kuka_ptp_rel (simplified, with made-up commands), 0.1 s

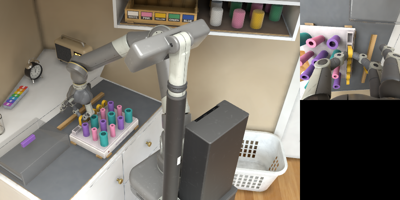R joints 39 35 63 107 -56 65 7, 593 94 929, 7 3 -100, 96 26 8, 9, tips 0 -16 175, 30 95 176, 0 16 177, -30 95 176. Torso joints 683. Base. Camera -505 680 1986, 57 -53 -62, -68 -74 1

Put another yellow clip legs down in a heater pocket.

PTP_REL {A1 -0.27, A2 0.24, A3 -0.31, A4 0.16, A5 -0.18, A6 -0.39, A7 0.39}
GRIP(0.0)
